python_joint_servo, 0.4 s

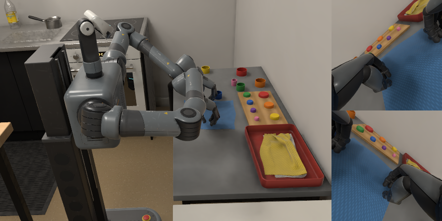R joints 81 18 -69 91 -136 94 -90, 481 146 27, 0 0 -100, 100 -10 0, 14, tips 13 34 122, 25 61 124, 6 68 124, -14 66 121. L joints 10 107 -31 133 54 -38 59, 500 329 28, 0 0 -100, -100 9 0, 7, tips 17 -36 123, 24 -57 124, 6 -60 125, -14 -60 121. Torso joints 543. Base. Camera 353 -1098 829, -4 86 -51, 100 1 -7
right.servo_j([1.414, 0.306, -1.208, 1.583, -2.367, 1.648, -1.566])
right.gripper.move(0.014)
right.move_thumb(0.013, 0.034, 0.122)
right.move_index(0.025, 0.061, 0.124)
right.move_middle(0.006, 0.068, 0.124)
right.move_ring(-0.014, 0.066, 0.121)
left.servo_j([0.181, 1.868, -0.537, 2.329, 0.937, -0.658, 1.030])
left.gripper.move(0.007)
left.move_thumb(0.017, -0.036, 0.123)
left.move_index(0.024, -0.057, 0.124)
left.move_middle(0.006, -0.060, 0.125)
left.move_ring(-0.014, -0.060, 0.121)
torso.move(0.543)
base.move(0.000, 0.000, 0.000)

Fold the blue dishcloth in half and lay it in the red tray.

right.servo_j([1.412, 0.321, -1.208, 1.592, -2.364, 1.644, -1.571])
right.gripper.move(0.068)
right.move_thumb(0.017, 0.005, 0.123)
right.move_index(0.028, 0.089, 0.125)
right.move_middle(0.006, 0.089, 0.124)
right.move_ring(-0.016, 0.089, 0.121)
left.servo_j([0.202, 1.828, -0.534, 2.317, 0.948, -0.697, 1.004])
left.gripper.move(0.063)
left.move_thumb(0.017, -0.005, 0.124)
left.move_index(0.028, -0.088, 0.125)
left.move_middle(0.006, -0.089, 0.125)
left.move_ring(-0.017, -0.089, 0.120)
